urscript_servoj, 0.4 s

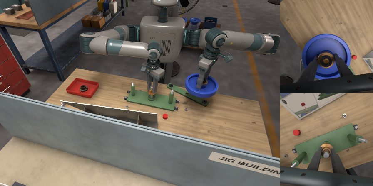R joints 108 19 -92 112 -73 87 -51, 490 -10 97, 0 0 -100, -60 -80 0, 31. L joints 115 49 -87 114 114 -103 -52, 502 255 193, 0 0 -100, 87 -50 0, 56. Torso joints 573. Base. Camera 1251 54 813, -70 -13 -70, -17 99 -1
servoj([1.8816, 0.3349, -1.6069, 1.9549, -1.2775, 1.5225, -0.8928]) # right
rq_move(193) # right
servoj([2.0011, 0.8600, -1.5163, 1.9868, 1.9872, -1.7985, -0.9094]) # left
rq_move(144) # left
set_torso([0.573])
set_base([0.000, 0.000, 0.0000])

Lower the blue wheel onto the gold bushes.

servoj([1.8301, 0.3352, -1.6564, 1.9872, -1.3523, 1.4739, -0.8691]) # right
rq_move(213) # right
servoj([2.0044, 0.8583, -1.5147, 1.9852, 1.9904, -1.8014, -0.9083]) # left
rq_move(165) # left
set_base([0.000, 0.000, -0.0004])
